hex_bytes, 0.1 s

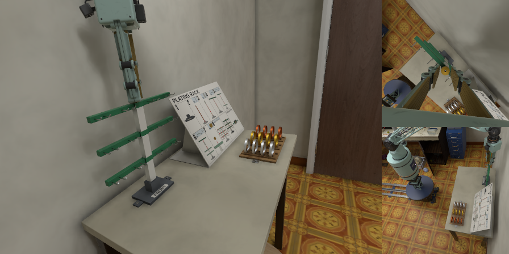R -164 75 556, 0 100 0, -13 0 99, 39. Camera 404, -3 33 94, 99 10 0

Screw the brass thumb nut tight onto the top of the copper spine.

8008008007F3803786C72
